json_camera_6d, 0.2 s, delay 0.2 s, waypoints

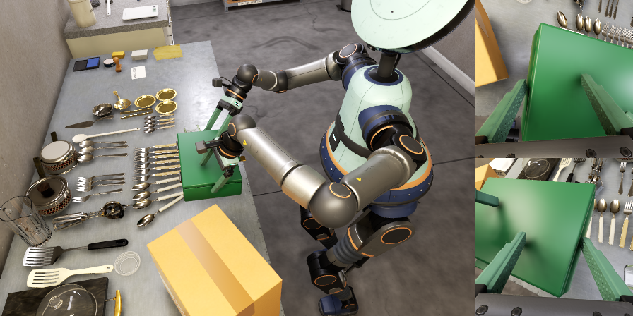R -85 -73 1135, -51 86 6, -44 -33 84, 80. L -80 50 1003, -40 53 74, -40 -83 38, 80. Camera 1018, -5 -71 -71
{"right": {"position": [-0.085, -0.073, 1.135], "rotation": [-0.736, -0.401, -0.546, -0.441, -0.327, 0.836], "gripper": 0.080}, "left": {"position": [-0.080, 0.050, 1.003], "rotation": [-0.825, 0.139, -0.548, -0.396, -0.834, 0.385], "gripper": 0.080}}

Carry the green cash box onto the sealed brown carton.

{"right": {"position": [-0.088, -0.073, 1.036], "rotation": [-0.673, -0.430, -0.602, -0.559, -0.238, 0.794], "gripper": 0.080}, "left": {"position": [-0.074, 0.036, 0.918], "rotation": [-0.771, 0.185, -0.609, -0.456, -0.828, 0.327], "gripper": 0.080}}
